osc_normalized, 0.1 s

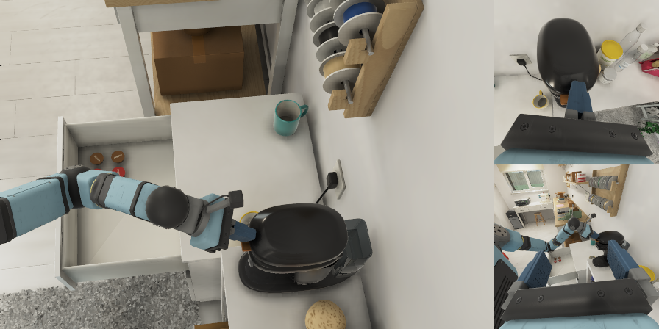R 398 -59 719, 22 97 -7, 97 -22 12, 94. L 603 295 499, 81 -21 -56, -25 -97 0, 0. Camera 525 -19 1515, 9 41 -91, 99 -12 4

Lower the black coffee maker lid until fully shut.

[0.000, 0.000, 0.000, 0.000, 0.000, 0.000, -1.00, 0.000, -0.001, -0.029, 0.000, 0.000, 0.000, 1.00]
